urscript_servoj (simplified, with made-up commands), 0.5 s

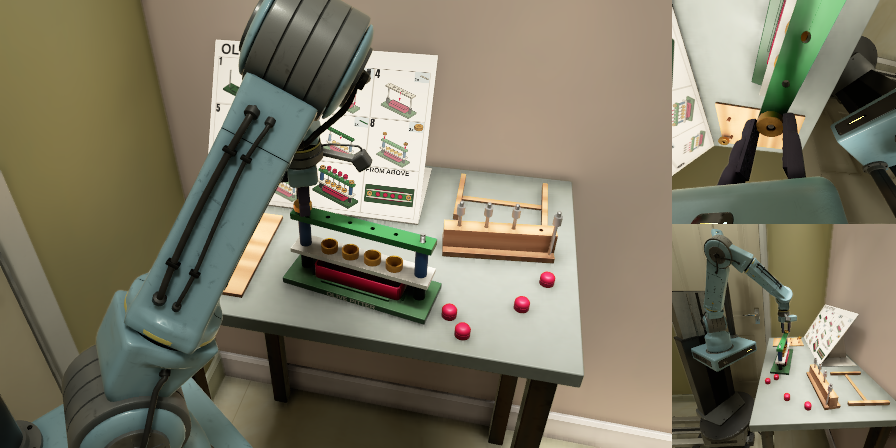R joints 18 33 59 116 -53 61 -104, 447 186 148, 0 -1 -100, -52 -85 1, 28. Torso joints 524. Base. Camera -27 -457 736, 50 60 -62, 75 -66 -3
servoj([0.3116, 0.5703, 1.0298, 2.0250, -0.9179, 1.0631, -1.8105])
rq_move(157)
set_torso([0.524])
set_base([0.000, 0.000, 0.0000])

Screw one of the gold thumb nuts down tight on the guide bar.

servoj([0.1511, 0.4827, 0.8259, 2.0290, -0.7423, 0.9738, -0.8418])
rq_move(255)
set_base([0.000, 0.000, 0.0003])
